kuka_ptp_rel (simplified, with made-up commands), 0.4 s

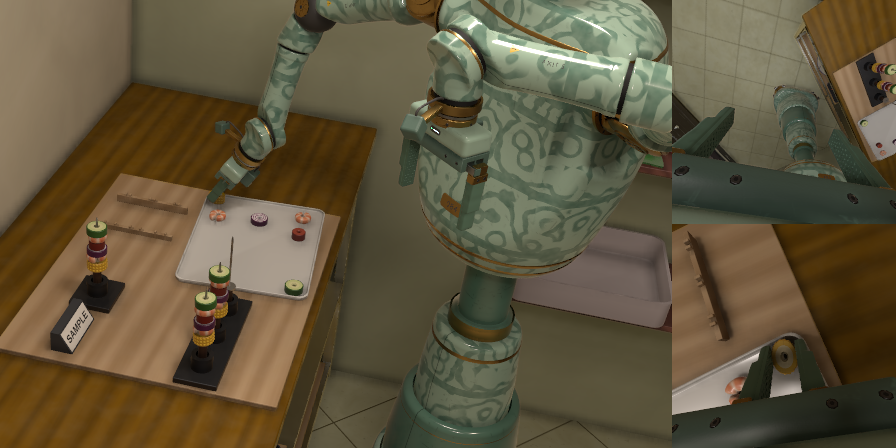R joints 27 70 -102 70 7 -29 -25, 213 -639 40, 27 -41 -87, -83 -55 0, 26. L joints 128 43 -112 104 151 -107 90, 410 211 560, 0 0 -100, 0 -100 0, 110. Torso joints 600. Base. Camera 1271 1033 1254, -54 -64 -54, -80 58 12

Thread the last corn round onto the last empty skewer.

R: PTP_REL {A1 6.32, A2 7.80, A3 -0.39, A4 17.28, A5 8.69, A6 -10.10, A7 -8.55}
R: GRIP(17.5)
L: PTP_REL {A1 -0.04, A2 0.01, A3 0.00, A4 -0.06, A5 -0.02, A6 -0.01, A7 -0.06}
